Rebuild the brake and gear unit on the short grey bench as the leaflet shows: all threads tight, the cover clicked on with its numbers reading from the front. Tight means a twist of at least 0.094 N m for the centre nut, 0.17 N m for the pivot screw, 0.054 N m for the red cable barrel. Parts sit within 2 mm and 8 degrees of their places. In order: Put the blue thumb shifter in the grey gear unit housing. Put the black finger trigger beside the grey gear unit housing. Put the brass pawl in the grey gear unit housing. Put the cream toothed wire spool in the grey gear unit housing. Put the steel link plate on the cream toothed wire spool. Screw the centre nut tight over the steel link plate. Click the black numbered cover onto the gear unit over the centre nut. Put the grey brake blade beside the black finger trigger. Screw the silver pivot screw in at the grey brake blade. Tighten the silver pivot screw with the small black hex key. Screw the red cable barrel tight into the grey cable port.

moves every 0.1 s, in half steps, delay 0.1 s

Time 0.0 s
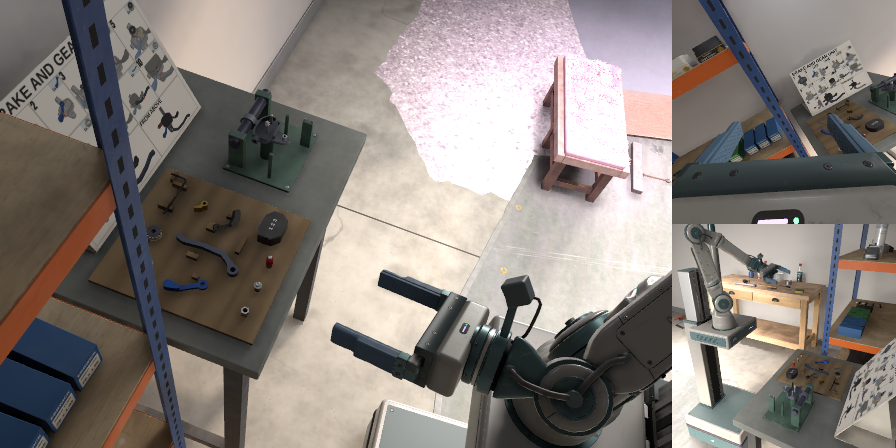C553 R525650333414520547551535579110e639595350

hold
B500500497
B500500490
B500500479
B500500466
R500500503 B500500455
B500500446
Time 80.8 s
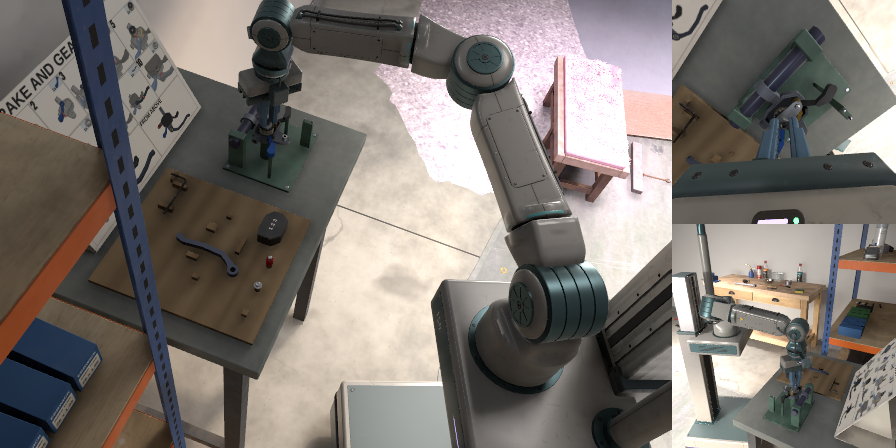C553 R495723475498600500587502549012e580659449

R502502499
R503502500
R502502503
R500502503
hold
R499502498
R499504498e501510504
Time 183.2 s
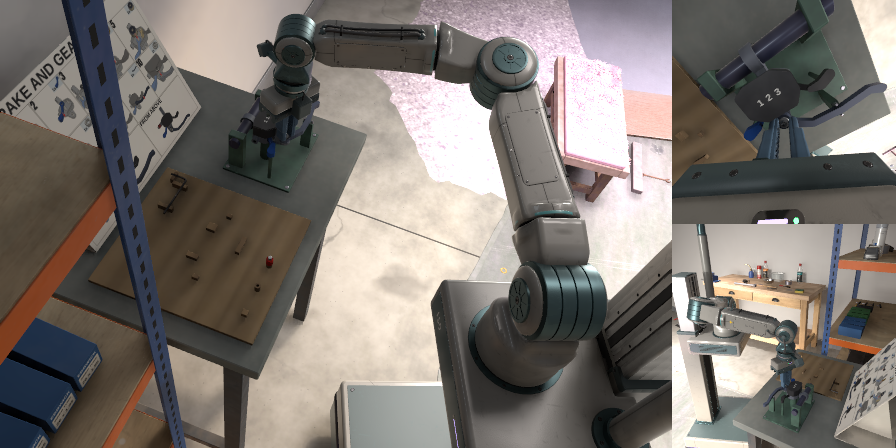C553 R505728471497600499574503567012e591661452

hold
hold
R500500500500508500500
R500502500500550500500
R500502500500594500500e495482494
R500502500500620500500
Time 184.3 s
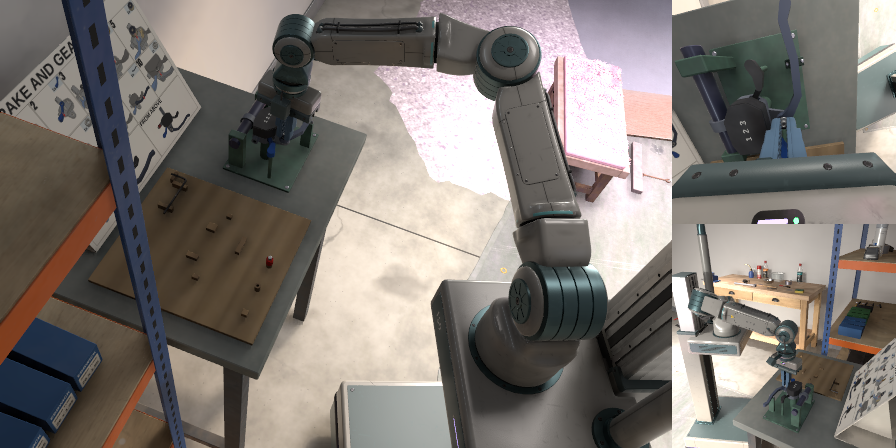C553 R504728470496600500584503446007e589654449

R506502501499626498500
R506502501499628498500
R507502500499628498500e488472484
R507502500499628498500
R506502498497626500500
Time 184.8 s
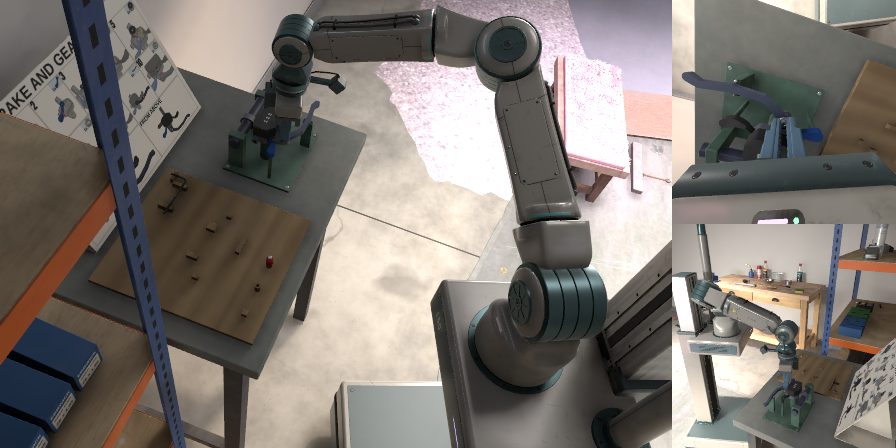C553 R504728471496600500491500400007e587647445

R506502498497626500500e484474482
R508502497497628500500
R508502497496628498500e483476480
R508502497496628498500e480474480
R508502497498626497500e479476478
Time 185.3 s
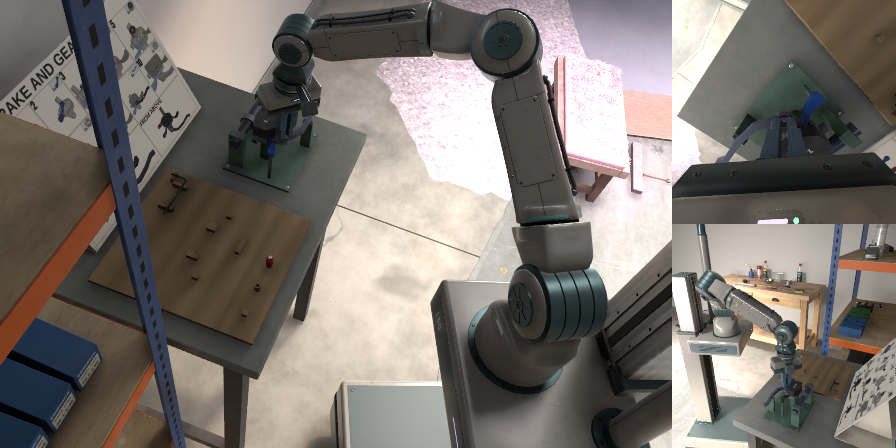C553 R504728471496600500407496463007e583640441

R508502497499626498500e478474477
R505502496499618498500e479478476
R505502496499578498500
R505502496499534498500
hold
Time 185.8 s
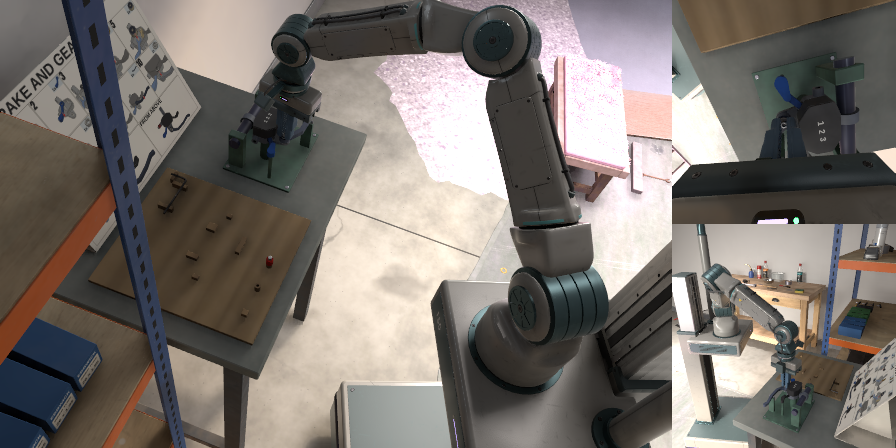C553 R504728471497600500413497549007e578634435

hold
R504502499499500498514
R504502499499500498505
R500500500
R500494500
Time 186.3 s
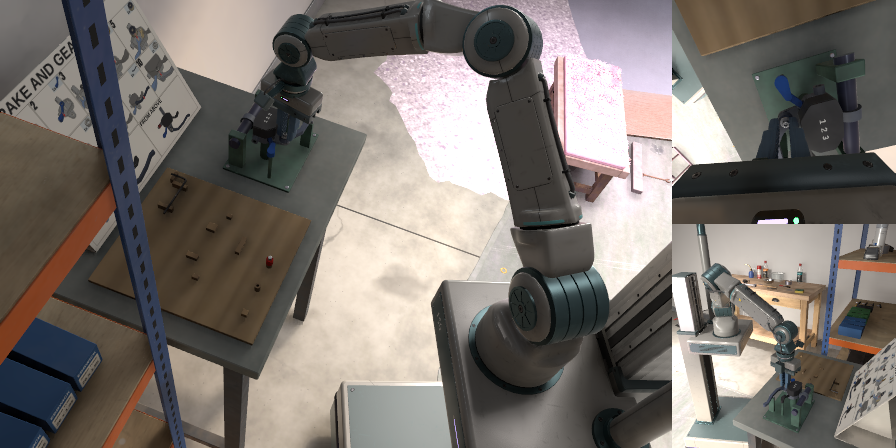C553 R505728471497600500414497551012e578634435

R499488498
R499480498
R499472498
R499464498
R491460494500498500500
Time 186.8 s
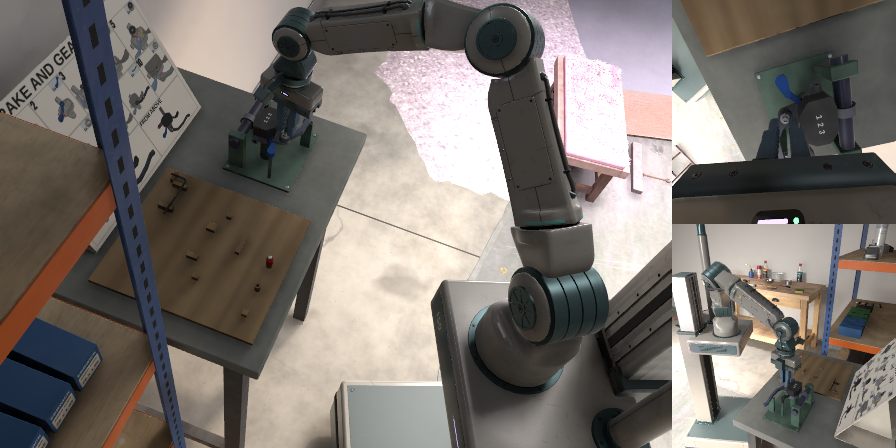C553 R504724471497600500414498550012e578633434

R459468476500494500500
R424482455500492500500e450514490
R400500440499490498500e432528489
R397512439499490498500e423536487
R401526441500490500500e421542484
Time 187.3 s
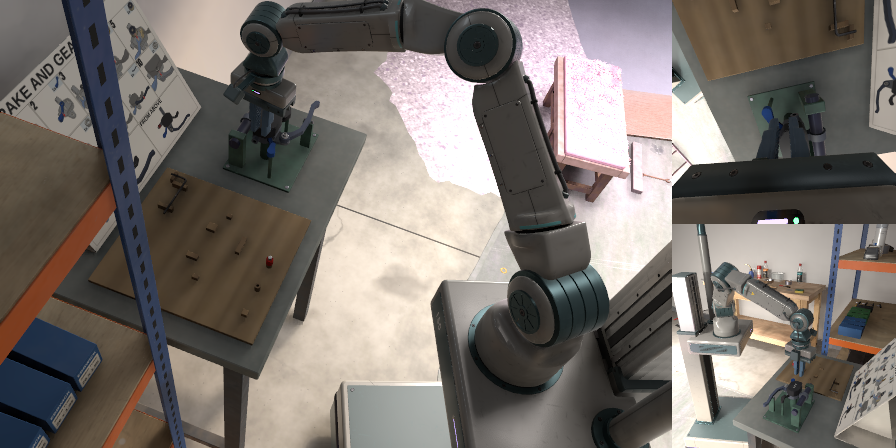C553 R489719461498600499411499545012e570633431

R407536445500490500500e422548483
R411546447500492500500e424554482
R415550449500492500500
R416554448500492500500
R419550451500490500500
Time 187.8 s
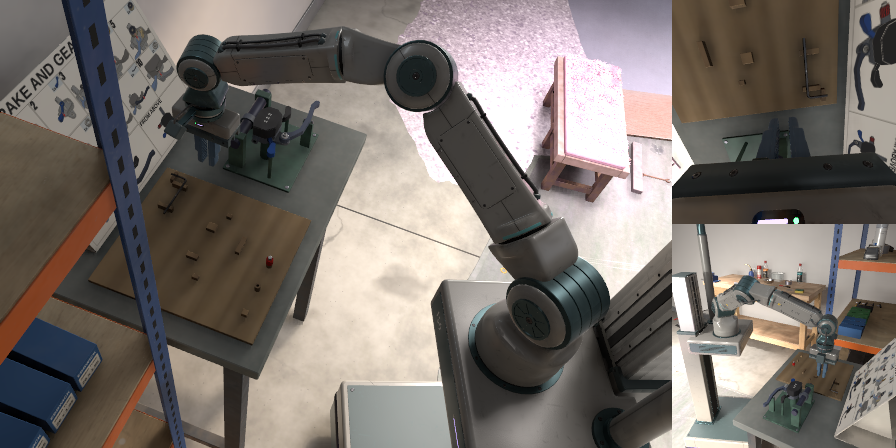C553 R466729448499600498408500538012e551646427

R432542459501492502500
R450532470
R474516485501498502500
hold
hold
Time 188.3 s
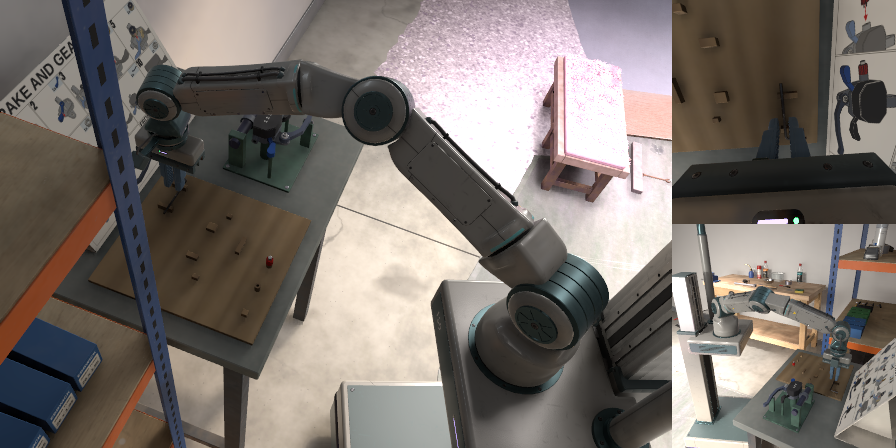C553 R453738440499600498406499534012e537658420

hold
hold
R502528503500500500504
R505552506501500502500
R505560504e501528514
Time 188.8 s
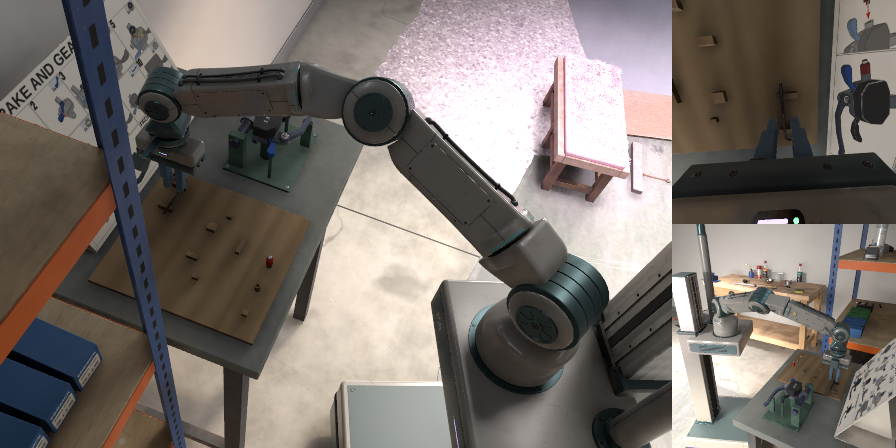C553 R454743441498600498406499534016e537660420

R502540503
R502522499
hold
hold
hold
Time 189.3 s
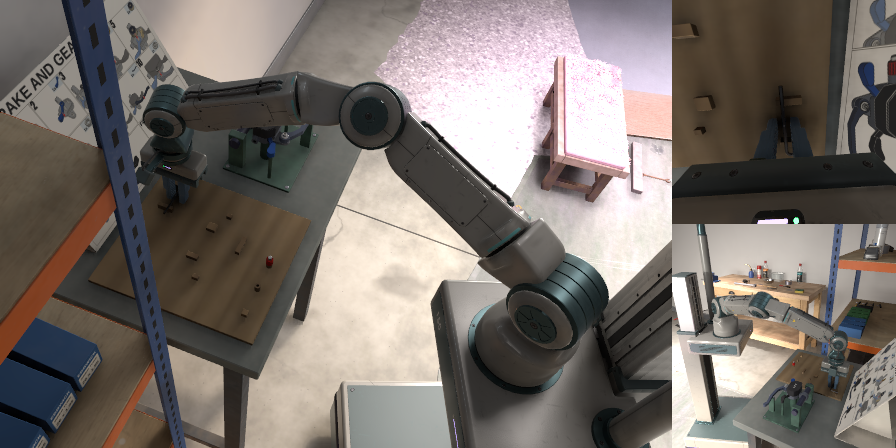C553 R454748441498600499406498534016e537663422

R500498500500500500484
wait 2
R500500500
R500498500
R500486500
R500472500
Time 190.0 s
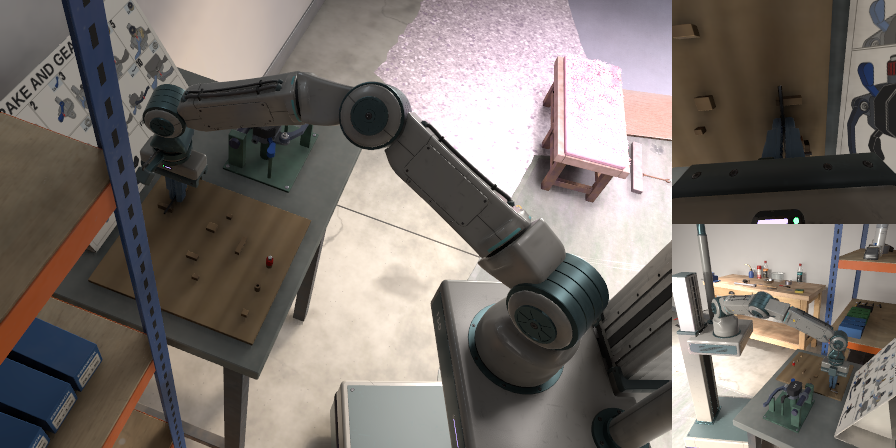C553 R454748441498600499406498534003e537663422

R500462500
R500464500
R500476500
hold
hold
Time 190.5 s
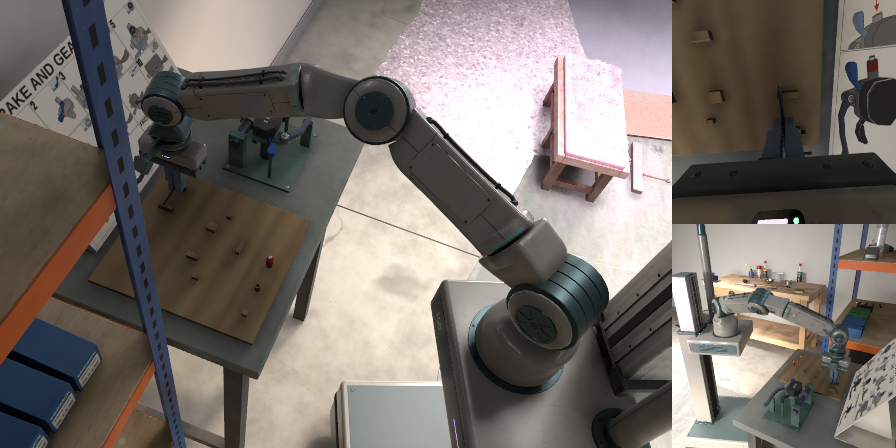C553 R454741441498600499406498534003e538659421

hold
R513484508500486500500
R530464517500470497500
R553436531501450492500
R565422537502436483500
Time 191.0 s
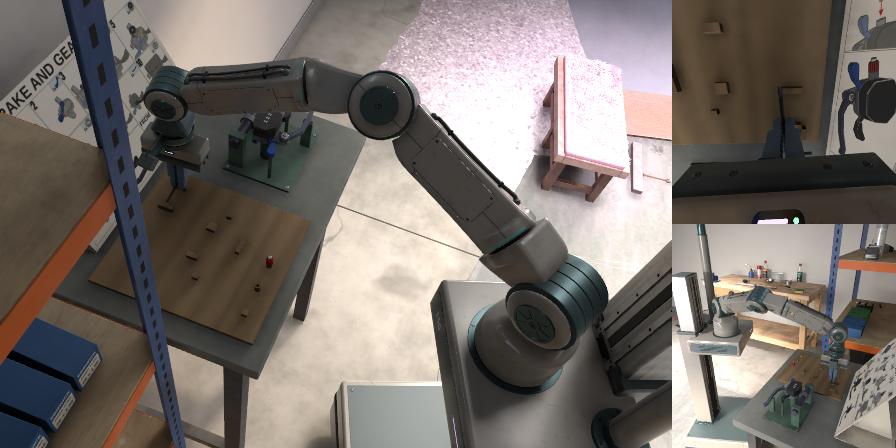C553 R457737442498600499403498525003e540656422

R570410540504428469500e520468503
R573408541506426455500e498482487
R570410540515428446500e483482470
R569414539523432443500e484472462
R568422537531434444500e496456465
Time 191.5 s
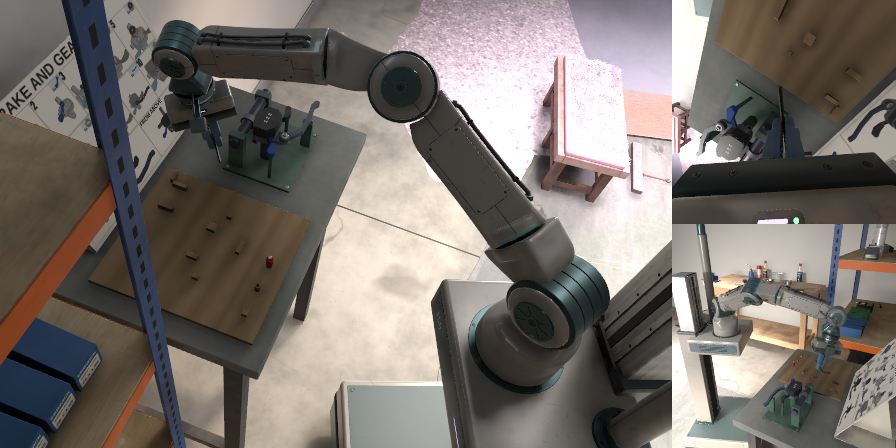C553 R474717452523597510409525467003e544648421

R567438540538434447500
R567462540543434450500
R566480538548434457500
R566492538552434463500e544430475
R567496540557434470500e546436475
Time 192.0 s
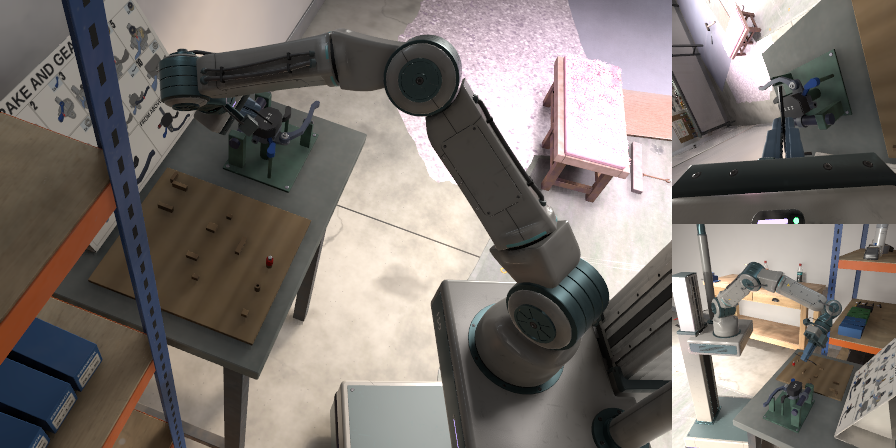C553 R491704462540570559458571444003e548633414

R566502538559434479500e542448479
R565506537559434486500e535462486
R565514537561434492500e522486506
R562522533559436499500e509516528
R543536520542450503500
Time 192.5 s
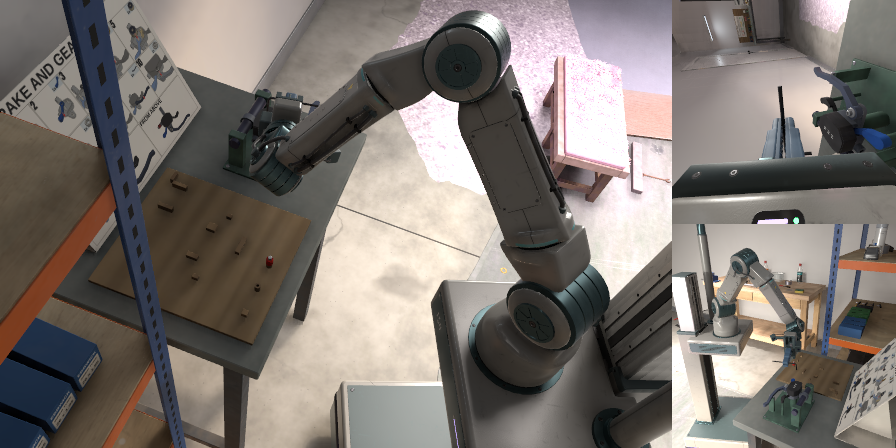C553 R507705472503522598497598479003e558621410

R523542510525468504500
R507536502
R501526502504496499500
R500512500
R500504500
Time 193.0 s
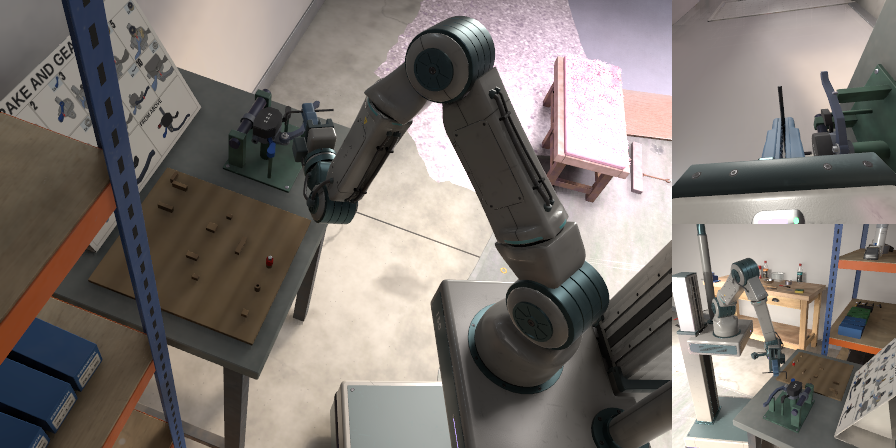C553 R514713475478500598498600500003e555630417

hold
hold
R500510500
R500520503499500498500
R500526503
R500522503499500498500
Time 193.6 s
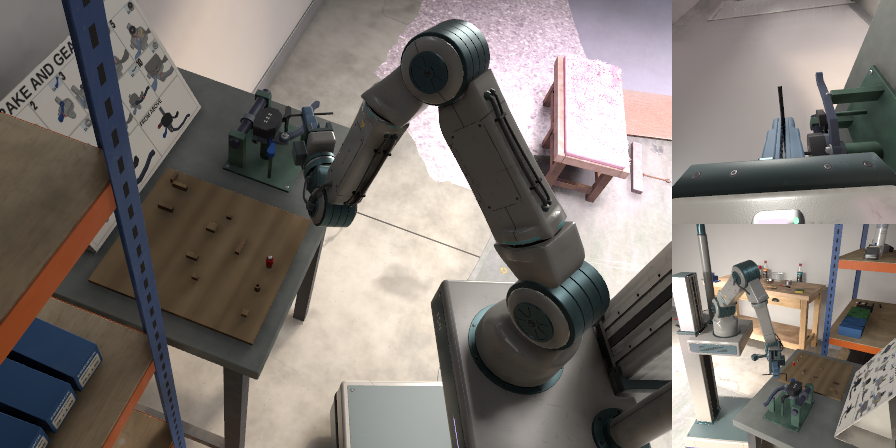C553 R514716475479500598499600500003e554632418

R500518500
R500512500
R500508500
R500508500
hold
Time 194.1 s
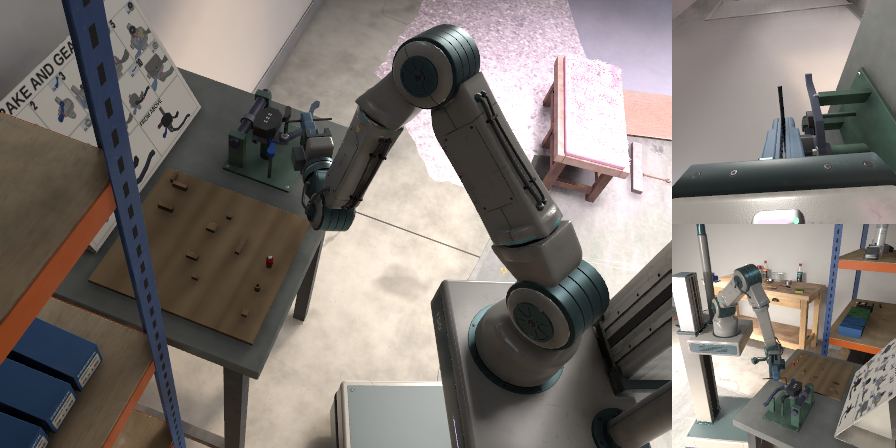C553 R514720475479501598499600499003e552635420

hold
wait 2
R498500501
R500502503499494498500
R498502504499492498500
R500504500500502500500
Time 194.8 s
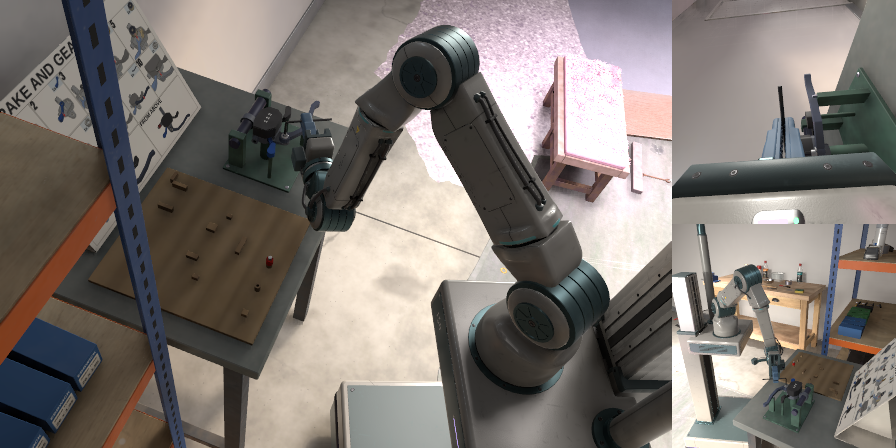C553 R514720476477501597499600499003e552635420

R502502496502516499500
R502502496502512499500
R500502500500498500500
R498502501
hold
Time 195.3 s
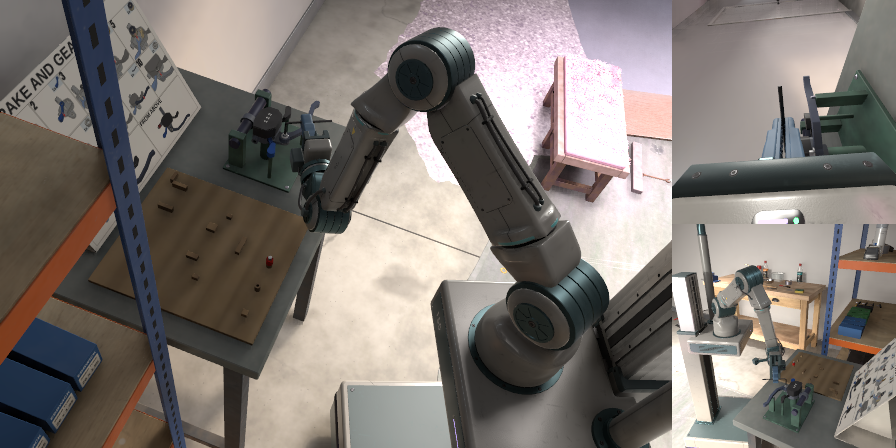C553 R514721475481500598499600499003e551636420

hold
R500500497499510498500
R502500493499522498500e489510498
R502500489500530500500
R502500489500530500500
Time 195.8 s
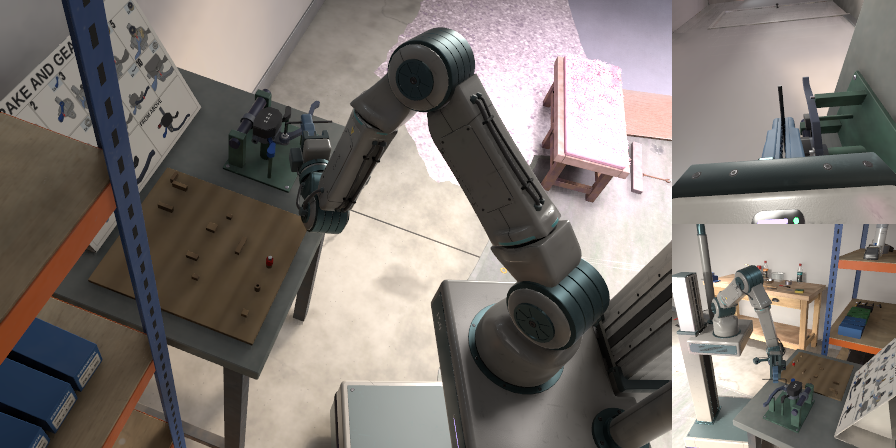C553 R514721475486501599500600499003e550637420

R502500489500528500500
R502500489500528500500
R499500488500530500500
R499500488500530500500e474518485
R499498488500530500500e468514474
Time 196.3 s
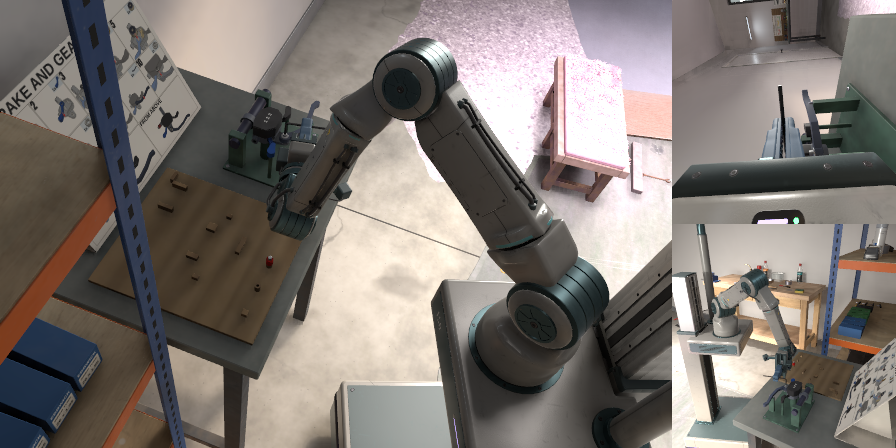C553 R515721472512501599500600499003e545641418

R498498487500528500500e466510468
R497498490500518500500e476508478
hold
hold
R495498494502506499500
